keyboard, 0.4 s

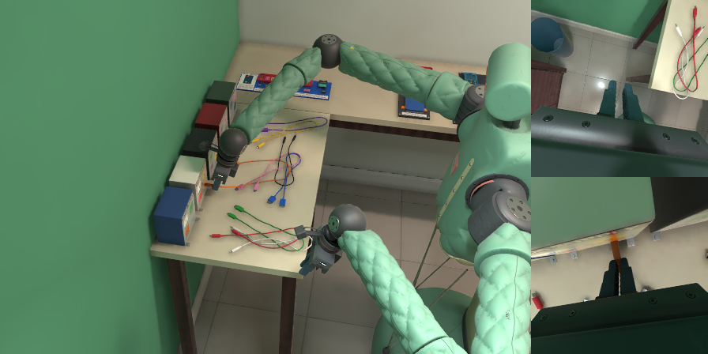R -152 1325 1383, -30 95 6, 18 0 98, 5. L 112 1167 915, -42 90 8, 18 0 98, 12. Base. Camera 1366, 1 68 73, 100 -1 0

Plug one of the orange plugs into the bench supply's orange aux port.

R> z13 L> d1
